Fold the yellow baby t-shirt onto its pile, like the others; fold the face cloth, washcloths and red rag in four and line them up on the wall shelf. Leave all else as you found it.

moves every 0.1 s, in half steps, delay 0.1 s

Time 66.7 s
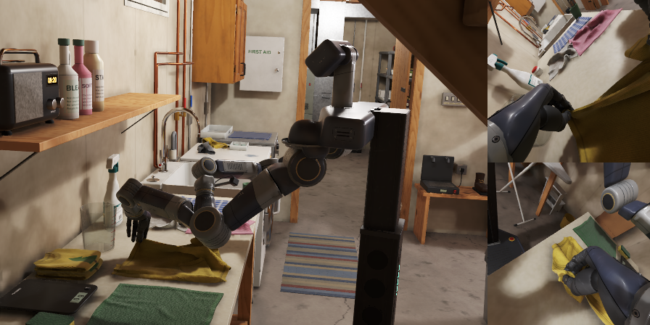C512 R476647667500600501513501401000t516546622i521560626m504557624r487554622l473555609e528607739 L421653667492599510492509401000t510448619i518443626m502443626r488450622l472448609e482614592

R497488464508508501500 L500494478510500499500
R497488464510508503500 L500494478510500499500
R497488464510508503500 L500494478510500499500
R499492464510506501500 L500494478512502499500m503512494
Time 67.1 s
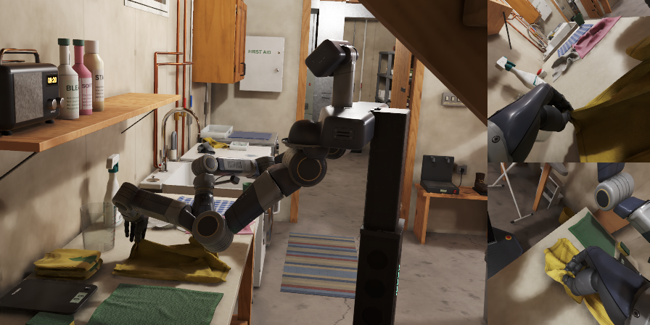C512 R475645660500600507508507401000t516546622i521560626m504557624r487553622l473555609e523604735 L420651663493598517491516402000t510448619i518443626m502443626r488450622l472448609e483615589

R499502464510504501500 L500498478512502501500
R497508464512504501500 L500502480512500501500
R497512464512504501500e475480464 L500504480512500499500
R499512464512504501500 L502504478514502499500
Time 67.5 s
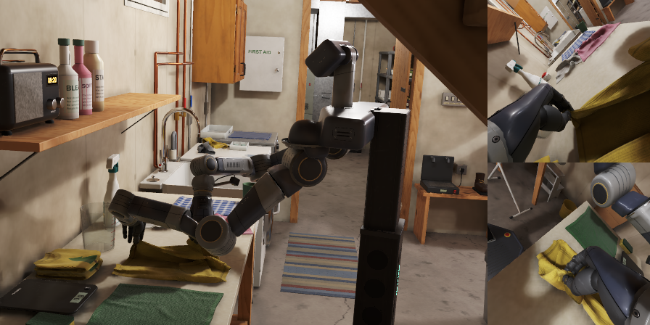C512 R474645651500599516503516401000t516546622i521560626m504557624r487553622l473555609e518601728 L420651658493596527490526404000t510448619i518443626m503442627r488450622l472448609e486617587

R499512464514504501500 L502504478514502499500t508479488
R499514466514504501500 L502504480512500499500
R499514468512504501500 L501506482512500499500
R500518470512502501500 L501510482512502499500
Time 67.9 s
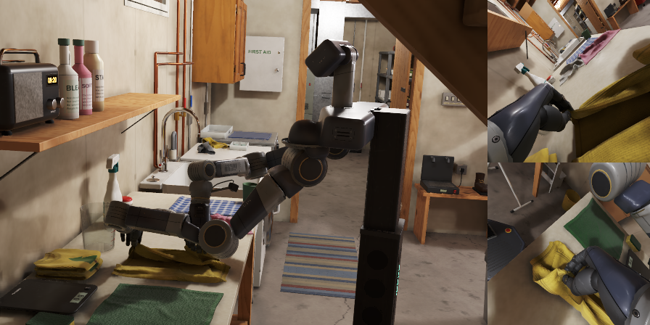C512 R473647644500597525501525403000t516546622i521560626m504557624r487553622l473555609e513597718 L419652654494593535490535407000t510448619i518443626m503441627r488450622l472448609e488619585

R500524472512502501500 L501512484512502499500
R498526474512502501500 L501514484512500499500
R498526474512500501500 L501514484512500499500i502520491
R500522476510500501500 L501512486510502499500
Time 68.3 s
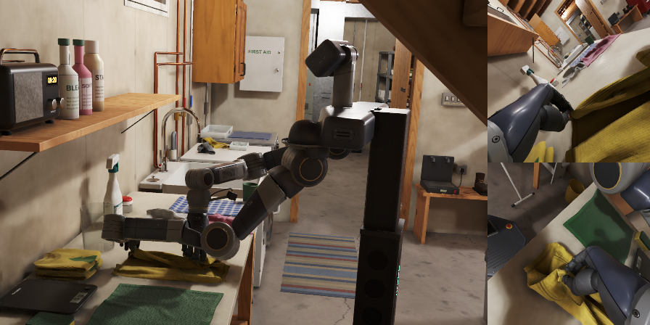C512 R472652638501594534498534406000t516546622i521560626m504557624r487553622l473555609e510596709 L419654650496590544489543410000t510448619i518443626m503441627r488450622l472448609e489620585

R501518482508502503500 L501508490508502501500
R501510490506502502500 L502504494
R502504496502500500500 L504500498502500500500
hold
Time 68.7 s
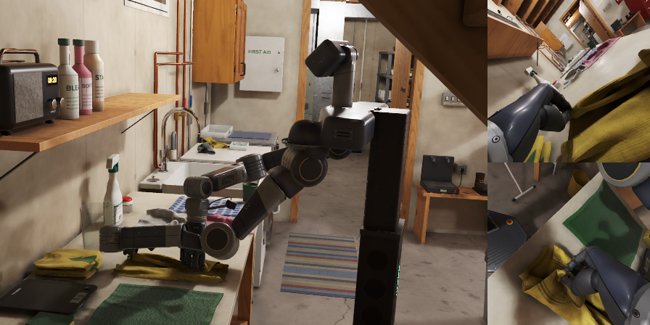C512 R471657633501591541497541409000t516546622i521560626m504557624r487553622l473555609e509595701 L418657647496586550489550414000t509448619i518443626m503441627r488450622l472448609e488620586

hold
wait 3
L504498500
L504498498
hold
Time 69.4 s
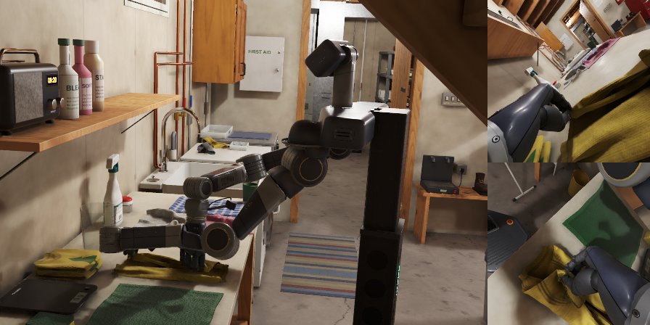C512 R471657633501591541498541409000t516546622i521560626m504557624r487553622l473555609e509595701 L419657647496586551489550414000t509448619i518443626m503441627r488450622l472448609e488620586

hold
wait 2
R502500504 L502502502
R502502506 L502504502
R504504506 L502504502
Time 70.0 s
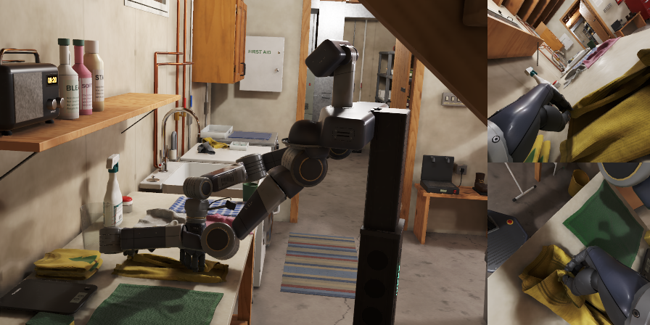C512 R471657633501591541498541409000t516546622i521560626m504557624r487553622l473555609e509595701 L419658647497586551489550414000t509448619i518443626m503441627r488450622l472448609e488620586

R504504504498500500500i499481492m500492497 L504504500t509480489
Rt502515492i499487494m500496498r500503500l499503500 L504502500t508490495i502513495m501508495r500496500l500496500
Rt500496500i500499498m500504500r500509500l500506500 Lt506509502i503500498m501499497r500489500l499491500
Rt499482503i501507500m500510501r500510500l500510500 Lt505523505i503491500m501492498r500485500l499485500
